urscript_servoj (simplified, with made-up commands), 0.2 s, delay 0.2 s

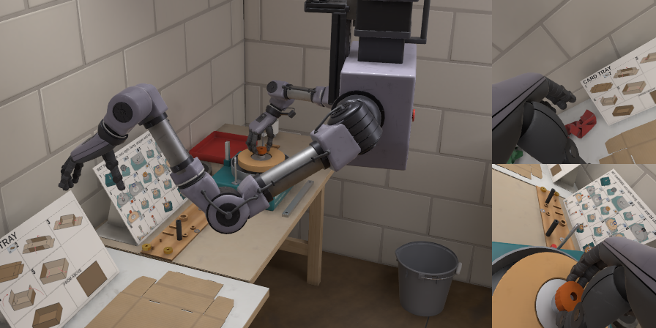R joints 12 55 64 87 -71 -69, 439 -606 173, 0 0 -100, 76 65 0, 38, tips 15 19 125, 23 72 126, 5 73 125, -11 40 66, -27 38 59. L joints 54 27 96 28 -112 3, 593 425 527, 0 0 -100, -100 0 0, 96, tips 15 12 123, 26 -105 124, 5 -106 125, -16 -106 122, -40 -102 103. Torso joints 663. Base. Camera -55 1637 1202, 22 -88 -43, -97 -23 -1
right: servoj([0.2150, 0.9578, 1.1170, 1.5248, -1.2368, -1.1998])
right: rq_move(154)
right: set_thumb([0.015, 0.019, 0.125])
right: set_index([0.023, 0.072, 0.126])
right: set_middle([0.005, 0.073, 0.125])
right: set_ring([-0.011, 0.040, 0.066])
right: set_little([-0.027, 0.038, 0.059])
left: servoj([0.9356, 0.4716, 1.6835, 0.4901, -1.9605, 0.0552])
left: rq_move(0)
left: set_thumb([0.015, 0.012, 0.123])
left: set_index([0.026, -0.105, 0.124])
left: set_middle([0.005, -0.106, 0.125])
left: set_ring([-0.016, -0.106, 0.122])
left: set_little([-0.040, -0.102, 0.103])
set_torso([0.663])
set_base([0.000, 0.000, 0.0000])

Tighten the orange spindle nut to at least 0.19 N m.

right: servoj([0.0405, 1.0148, 1.2917, 1.4964, -0.9912, -0.8546])
right: rq_move(204)
right: set_thumb([0.018, 0.048, 0.117])
right: set_index([0.022, 0.058, 0.122])
right: set_middle([0.005, 0.060, 0.121])
right: set_ring([-0.011, 0.040, 0.061])
right: set_little([-0.027, 0.038, 0.056])
